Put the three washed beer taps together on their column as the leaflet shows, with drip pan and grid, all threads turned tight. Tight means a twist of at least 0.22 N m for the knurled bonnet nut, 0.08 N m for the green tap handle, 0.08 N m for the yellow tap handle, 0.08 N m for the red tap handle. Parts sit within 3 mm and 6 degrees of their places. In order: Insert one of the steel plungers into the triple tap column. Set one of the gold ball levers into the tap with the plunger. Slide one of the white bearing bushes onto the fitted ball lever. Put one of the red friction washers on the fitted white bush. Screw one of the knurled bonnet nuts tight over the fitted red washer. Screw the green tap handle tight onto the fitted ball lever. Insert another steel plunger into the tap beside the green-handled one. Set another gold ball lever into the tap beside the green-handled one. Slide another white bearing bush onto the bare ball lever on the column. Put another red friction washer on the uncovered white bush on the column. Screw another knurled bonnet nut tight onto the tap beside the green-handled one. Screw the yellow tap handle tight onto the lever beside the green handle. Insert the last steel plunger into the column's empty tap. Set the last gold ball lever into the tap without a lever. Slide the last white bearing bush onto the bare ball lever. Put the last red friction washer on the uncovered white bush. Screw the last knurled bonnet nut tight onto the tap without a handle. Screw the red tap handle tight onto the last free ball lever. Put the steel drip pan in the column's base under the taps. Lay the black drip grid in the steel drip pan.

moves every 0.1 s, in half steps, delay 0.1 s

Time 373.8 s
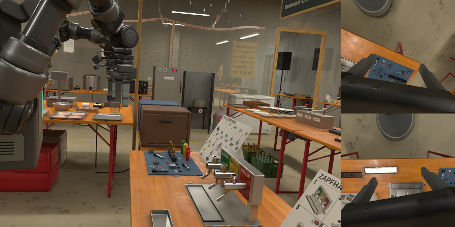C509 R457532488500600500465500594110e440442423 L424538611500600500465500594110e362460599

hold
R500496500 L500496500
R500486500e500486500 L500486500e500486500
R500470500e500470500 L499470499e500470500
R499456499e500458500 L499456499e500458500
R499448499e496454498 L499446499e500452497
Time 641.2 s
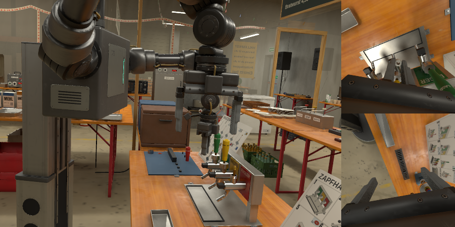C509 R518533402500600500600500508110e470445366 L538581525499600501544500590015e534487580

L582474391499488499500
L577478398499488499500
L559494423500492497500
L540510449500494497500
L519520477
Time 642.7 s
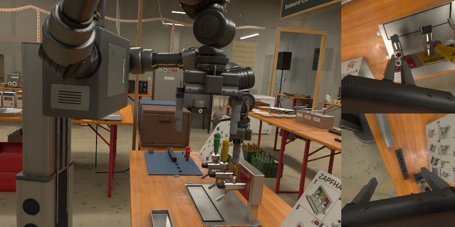C509 R518533402500600500600500508110e470445366 L559578496500600500535500594015e534488547

hold
L500506500
L499512501
L499514501
L500512500
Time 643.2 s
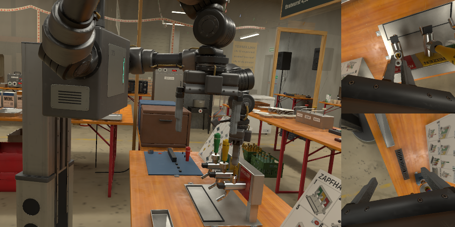C509 R518533402500600500600500508110e470445366 L559580496500600500535500594015e534489547

L500508500
hold
hold
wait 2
L500504500
L500512500
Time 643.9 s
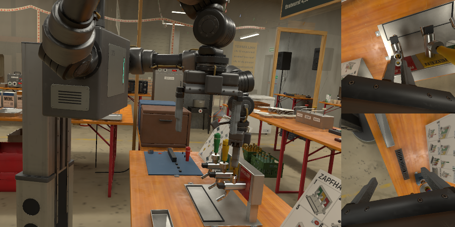C509 R518533402500600500600500508110e470445366 L559581496500600500535500594015e534490547

L500522500
L500530500
L500532500
L500532500
L500520500
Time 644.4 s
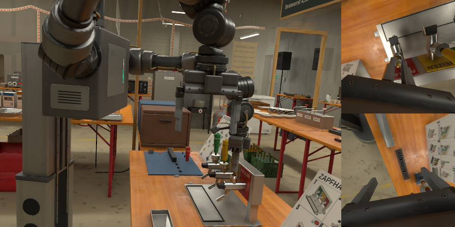C509 R518533402500600500600500508110e470445366 L559587496500600500535500594015e534494546

L499510501
L499502501
L500500500
hold
hold
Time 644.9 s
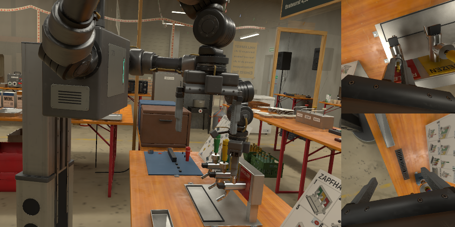C509 R518533402500600500600500508110e470445366 L559590496500600500535500594015e534496546

hold
hold
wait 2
L500498500500500500513
hold
hold
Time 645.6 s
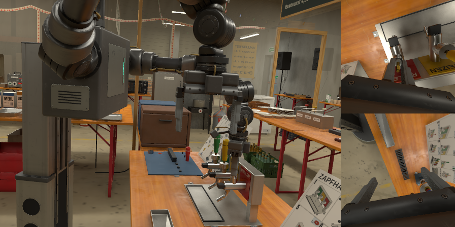C509 R518533402500600500600500508110e470445366 L559590496500600500535500594020e534496546

hold
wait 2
L500490500
L500476500
L500452500
L499428501500500500510e500450508
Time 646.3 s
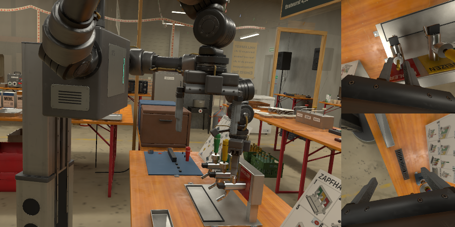C509 R518533402500600500600500508110e470445366 L559588496500600500535500594028e534495546

L499402501e496424507
L497388506e490404510
L489398524e490414531
L477424549e496440561
L462466585e502468596
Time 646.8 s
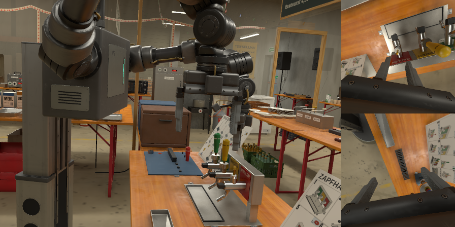C509 R518533402500600500600500508110e470445366 L558564497501600500535500594038e533476550

L451500612e502488619
L443520627e497506631
L442524631e484492627
L439526631e474488625
L438526627500502503500
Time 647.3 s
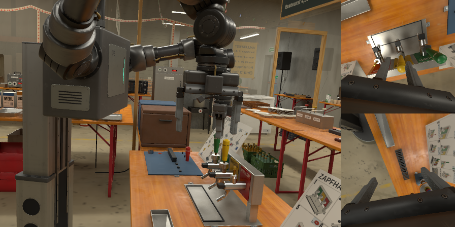C509 R518533402500600500600500508110e470445366 L546563525501600500535500594038e531471580

L438526627
L440526630
L442526631e442518623
L440526630e431518619
L440524627
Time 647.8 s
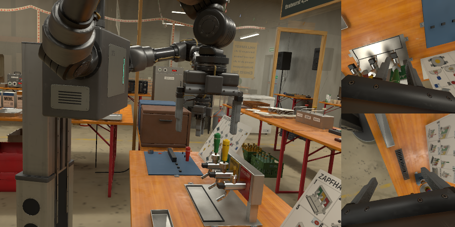C509 R518533402500600500600500508110e470445366 L531569558500600499536501593038e520475612

L440524627
L442524628
L440526627
L439526628
L442524628
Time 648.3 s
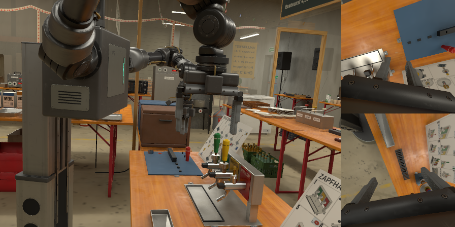C509 R518533402500600500600500508110e470445366 L515576591500600499536501593038e493484643

L442524628
L440526627503502500500
L442526625
Re501500501 L443528627e365536517
L448530626e389510508
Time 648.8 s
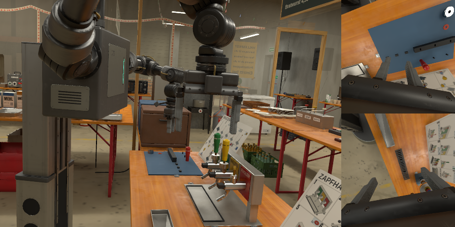C509 R518533402500600500600500508110e470445366 L500583624500600500537500593038e454498659

L452536627e418484503
L467554623e453478500
L479570618
L493584613501500499500
L499590610
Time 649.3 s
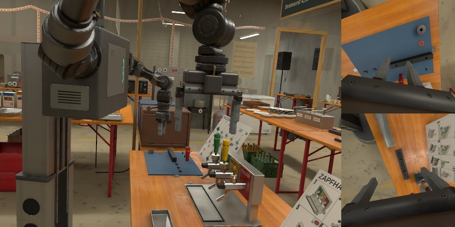C509 R518533402500600500600500508110e470445366 L489595655499600500536501593038e436497659

L501588598
L501580581
L503560550
L505538523
L505518506
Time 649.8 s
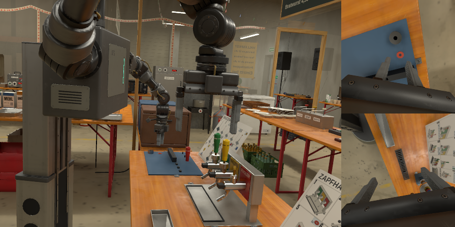C509 R518533402500600500600500508110e470445366 L487615678499600499536501593038e450500659

hold
hold
hold
hold
hold
L503500500
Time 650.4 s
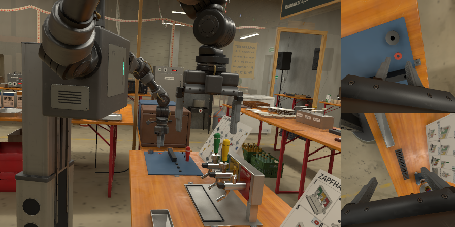C509 R518533402500600500600500508110e470445366 L488618679500600500536500593038e452501659

hold
L501500499
hold
hold
L500508500
L500518500
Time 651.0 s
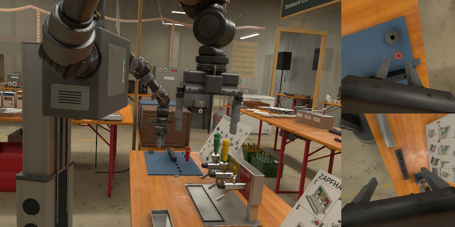C509 R518533402500600500600500508110e470445366 L489618679500600500536500593038e452501659

L500532500
L501542499
L501540499e527524491
L501532499e517524495
L499520501
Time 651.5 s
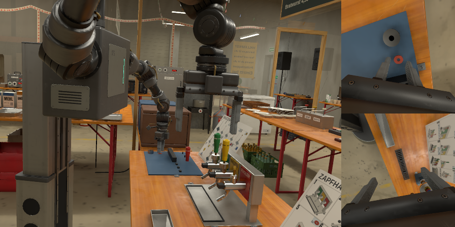C509 R518533402500600500600500508110e470445366 L489627678500600500536500593038e459504657

L500510500
hold
hold
L500502500
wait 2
L500500500
L500500500500502500495
hold
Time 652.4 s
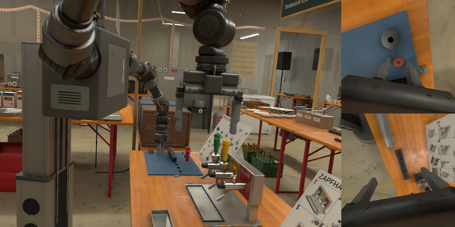C509 R518533402500600500600500508110e470445366 L489629678500600500536500593038e460507657

L500500500500500500495
L500500500500498500495
hold
L500500500500500500495
hold
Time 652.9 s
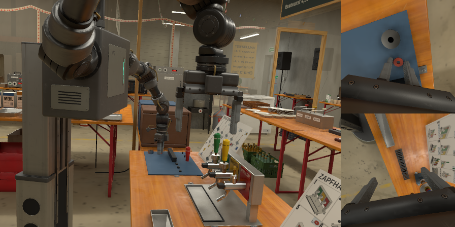C509 R518533402500600500600500508110e470445366 L489629678500600500536500593028e460507657

L500500500500500500495
hold
L500500500500500500495
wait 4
L497500500
hold
hold
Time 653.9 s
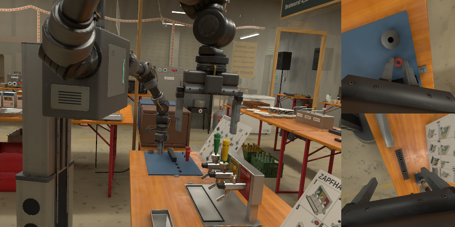C509 R518533402500600500600500508110e470445366 L488629678500600500536500593023e460507657

hold
L500490497
L503478492
L510466469
L516458438
L526458405
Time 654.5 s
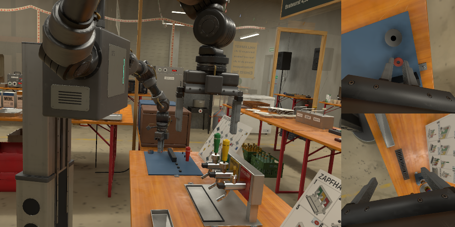C509 R518533402500600500600500508110e470445366 L489625676500600500536500593023e457504658

L532464379
L537468367
L539468365
L539468365
L539468365
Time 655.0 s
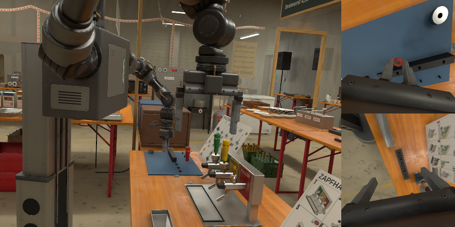C509 R518533402500600500600500508110e470445366 L497615646500600500536499593023e456501658

L539468365
L536468365e589518472
L537468364e605514463
L538468368
L539466365500498500500
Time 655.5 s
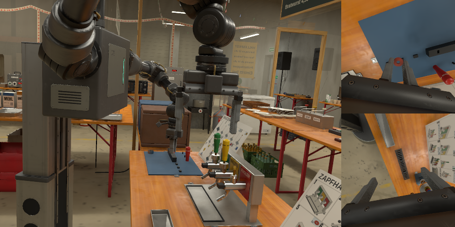C509 R518533402500600500600500508110e470445366 L507607611501600500537500593023e476505652

L537466367
L537466364e629500407
L537468364e634470386
L539466365e625456376
L539466365e608456369
